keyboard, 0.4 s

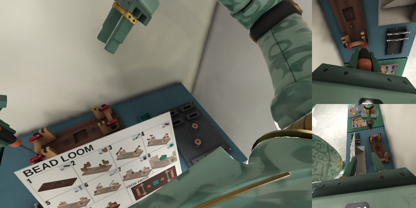R -106 145 297, -61 70 -36, -51 0 86, 44. L -447 378 184, 0 100 -1, 10 -1 -100, 29. Base. Head -31 50. Camera 613, 0 77 64, 100 0 0

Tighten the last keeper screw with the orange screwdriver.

L> q49 j1 x10
